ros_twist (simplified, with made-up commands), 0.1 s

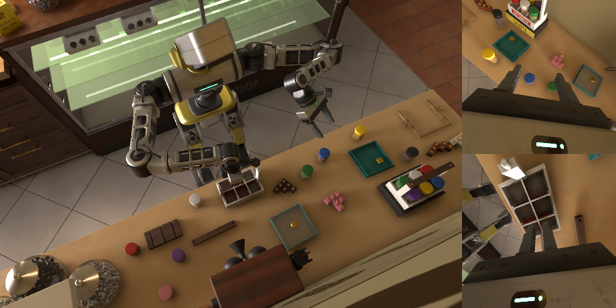R 438 -41 119, 6 2 -100, 99 -12 5, 16. L 435 324 249, 63 34 -70, 48 -88 0, 68. Base. Camera 852 -161 1165, -45 13 -89, 39 92 -7

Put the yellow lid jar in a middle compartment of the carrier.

right_twist: {linear: {x: 0.014, y: -0.119, z: 0.184}, angular: {x: 0.08, y: -0.26, z: -0.53}}
right_gripper: {position: 0.016}
left_twist: {linear: {x: -0.015, y: 0.175, z: -0.130}, angular: {x: 0.04, y: 0.02, z: 0.68}}
left_gripper: {position: 0.068}
cmd_vel: {linear: {x: 0.000, y: 0.000}, angular: {z: 0.00}}
